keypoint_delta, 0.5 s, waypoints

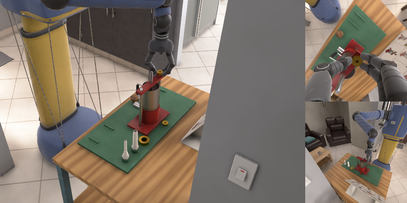R 74 890 1333, 1 100 1, 100 -1 2, 21, tips 0 -22 176, 15 21 177, -15 21 177. Base. Camera 2030, 3 63 78, 100 -5 0

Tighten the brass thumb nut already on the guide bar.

R501499503526501518479501478t500516494i500489496m500488496 B500500500
